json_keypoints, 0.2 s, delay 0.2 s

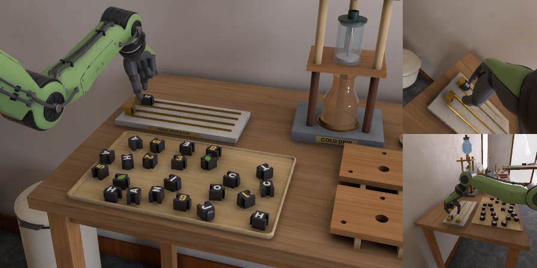R 695 -70 68, 5 -11 -99, 93 38 1, 24, tips 15 19 124, 15 74 126, 6 43 74, -10 40 66. Base. Camera -246 -778 596, 76 44 -49, 50 -87 0
{"arm": {"points": [688.3, -57.0, 187.4, 674.0, -78.6, 68.1, 715.1, -61.9, 68.4], "thumb": [14.8, 19.4, 124.2], "index": [15.3, 74.3, 125.6], "middle": [6.1, 43.4, 74.0], "ring": [-10.4, 40.4, 65.8]}, "base": [0.0, 0.0, 0.000]}

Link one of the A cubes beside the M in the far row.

{"arm": {"points": [590.3, -75.9, 181.6, 598.6, -125.2, 70.1, 635.3, -98.4, 70.3], "thumb": [14.9, 18.4, 124.2], "index": [15.2, 75.0, 125.6], "middle": [6.0, 43.4, 74.2], "ring": [-10.4, 40.5, 65.0]}, "base": [-0.1, 0.0, 0.000]}
